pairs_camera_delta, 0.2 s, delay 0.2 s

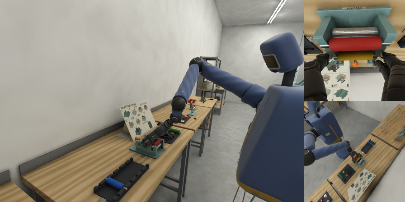R -7 278 1111, -61 65 45, -53 9 -84, 132, tips 0 -77 178, 15 79 177, -15 76 179. Base. Camera 1455, 5 -98 -21

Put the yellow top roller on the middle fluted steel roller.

position x=+1 y=-1 z=-1 rotation rx=+0.1 ry=-0.2 rz=-0.2 grip=+2 thumb thumb_x=+0 thumb_y=-2 thumb_z=+0 index index_x=+0 index_y=+2 index_z=+0 middle middle_x=+0 middle_y=+2 middle_z=+0 | base forward=+0 left=+0 turn_left=+0.0
